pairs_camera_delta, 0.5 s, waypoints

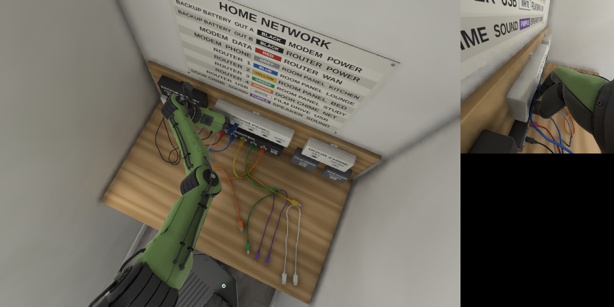R -32 -130 1151, 24 -9 97, 88 43 -18, 4, tips 14 34 123, 15 62 124, 6 43 74, -10 40 66. Base. Camera 2063, -1 -31 -95

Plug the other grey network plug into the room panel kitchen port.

position x=-9 y=+26 z=+2 rotation rx=+6.4 ry=+1.6 rz=-0.3 grip=+25 thumb thumb_x=+7 thumb_y=-20 thumb_z=+3 index index_x=-1 index_y=+10 index_z=+2 middle middle_x=+0 middle_y=+0 middle_z=+0 ring ring_x=+0 ring_y=+0 ring_z=+0 | base forward=+0 left=+0 turn_left=+0.0
